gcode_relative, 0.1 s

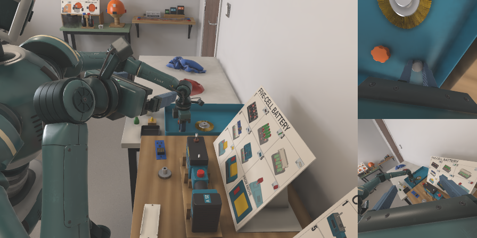R 358 -85 1277, 48 84 -26, 85 -52 -12, 110. L 482 446 819, 0 -1 -100, 13 -99 1, 26. Base. Camera 390 -604 1511, 6 86 -51, 100 -5 4

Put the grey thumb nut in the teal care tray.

T2 G91 G1 X0.0 Y0.0 Z0.0 A0.0 B0.0 C0.0 S40.7
